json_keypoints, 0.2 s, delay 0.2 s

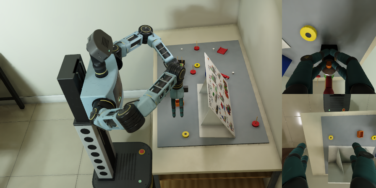R 433 -130 1075, 0 0 -100, 0 100 0, 112, tips 19 -66 131, 19 66 131, -19 66 131, -19 -66 131. L 431 296 840, 7 43 -90, -99 16 0, 0, tips 19 8 130, 19 -6 130, -19 -14 131, -19 14 131. Base. Camera 450 -1116 2213, -13 68 -72, 99 6 -13
{"right": {"points": [433.5, -130.4, 1195.0, 433.3, -196.3, 1075.1, 433.3, -64.6, 1075.0], "thumb": [18.6, -65.9, 131.2], "index": [18.6, 65.7, 131.2], "middle": [-18.6, 65.7, 131.2], "ring": [-18.6, -65.7, 131.2]}, "left": {"points": [422.6, 244.7, 948.3, 421.3, 297.7, 840.2, 441.0, 294.4, 840.2], "thumb": [18.6, 7.6, 130.2], "index": [18.6, -5.6, 130.1], "middle": [-18.6, -14.0, 131.1], "ring": [-18.6, 14.1, 131.0]}, "base": [0.0, 0.0, 0.000]}

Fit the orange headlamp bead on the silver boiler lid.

{"right": {"points": [433.5, -130.4, 1195.0, 433.2, -196.2, 1075.0, 433.2, -64.5, 1075.0]}, "left": {"points": [422.6, 245.0, 948.5, 411.2, 299.8, 840.4, 451.2, 293.1, 840.4], "thumb": [18.6, 19.0, 131.4], "index": [18.6, -19.0, 131.3], "middle": [-18.6, -19.4, 131.1], "ring": [-18.6, 19.4, 131.0]}}
